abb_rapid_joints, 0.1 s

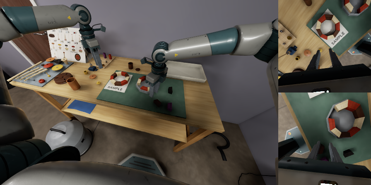R joints 107 15 -107 107 -78 73 29, 524 6 77, 1 0 -100, 86 -51 1, 39. L joints 119 54 -114 95 -73 89 -3, 610 390 174, -1 -1 -100, -65 -76 1, 39. Torso joints 646. Camera 132 18 519, 64 13 -75, 21 -98 0
T_ROB_R: MoveAbsJ [107.1,14.8,-107.1,107.4,-78.0,73.5,29.2], vmax, fine, tool0;
T_ROB_R: g_MoveTo 38.7;
T_ROB_L: MoveAbsJ [118.7,53.8,-113.5,94.5,-73.2,89.1,-3.2], vmax, fine, tool0;
T_ROB_L: g_MoveTo 38.7;
Set_torso [646.4];

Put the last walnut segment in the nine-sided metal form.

T_ROB_R: MoveAbsJ [107.6,18.7,-109.0,115.2,-79.9,71.5,42.3], vmax, fine, tool0;
T_ROB_L: MoveAbsJ [118.6,53.8,-113.6,94.5,-73.3,89.0,-3.3], vmax, fine, tool0;
